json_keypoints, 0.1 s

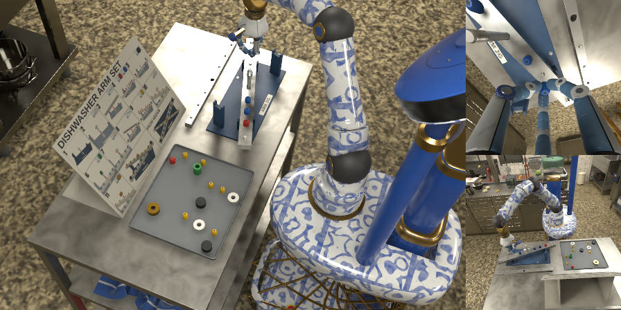R 450 -351 121, 0 1 -100, 59 -80 0, 11, tips 0 -11 145, 13 7 147, -13 8 147. Base. Camera 82 837 1360, 18 -53 -83, -93 -37 3
{"arm": {"points": [449.6, -352.3, 241.0, 440.5, -338.8, 121.1, 459.1, -364.1, 120.9], "thumb": [0.0, -11.3, 145.4], "index": [13.1, 6.8, 146.9], "middle": [-13.1, 7.6, 146.7]}, "base": [0.0, 0.0, 0.000]}

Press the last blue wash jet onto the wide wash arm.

{"arm": {"points": [449.5, -351.3, 236.8, 443.9, -342.9, 116.8, 455.9, -359.1, 116.8], "thumb": [0.0, 1.7, 138.4], "index": [-9.9, -3.2, 132.9], "middle": [9.7, -1.9, 133.6]}}
